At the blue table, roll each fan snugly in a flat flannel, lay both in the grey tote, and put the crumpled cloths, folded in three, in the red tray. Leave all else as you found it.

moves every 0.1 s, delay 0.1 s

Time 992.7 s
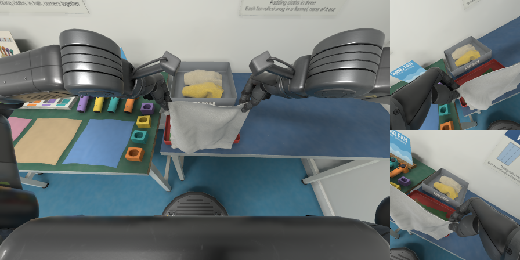C557 R538576322479598500499500600000t516536625i524548625m507549627r490543556l478542551e625538281 L480576322521598500500500400000t515456625i525452625m506451625r490457556l478458551e393547299 E500555

hold
hold
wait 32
R500499502 L500499502
R500499505e500498500 L500499505
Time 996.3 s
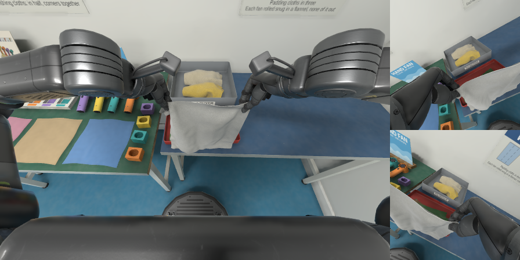C557 R538576322479598500499500600000t516536625i524548625m507549627r490543556l478542551e625538281 L480576322521598500500500400000t515456625i525452625m506451625r490457556l478458551e393547299 E500555

R500499509e498497502 L500499509e499499500
R499499511 L499500511501499500500e498498499
R499500512 L499499512
R499500513 L499499512
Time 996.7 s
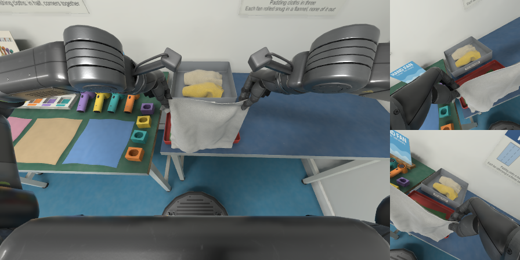C557 R538576325479598500499500600000t516536625i524548625m507549627r490543556l478542551e625538281 L480576325521598500500500400000t515456625i525452625m506451625r490457556l478458551e393547299 E500555

R500500513 L499499513
R500499513 L499500513
R499500512 L500500512
R499499512 L500500512
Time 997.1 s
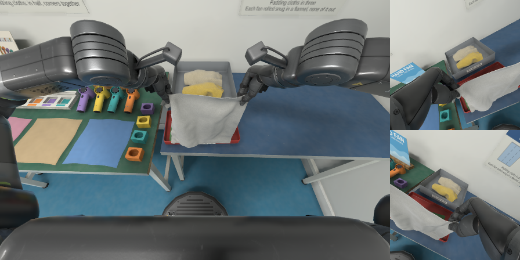C557 R538576330479598500499500600000t516536626i524548625m507549627r490543556l478542551e624538283 L480576330521598501501500400000t515456625i525452625m506451625r490457556l478458551e393547299 E500555

R499500512 L500500512
R500500512 L499500512
R500501512 L499500512
R500501512 L499501512
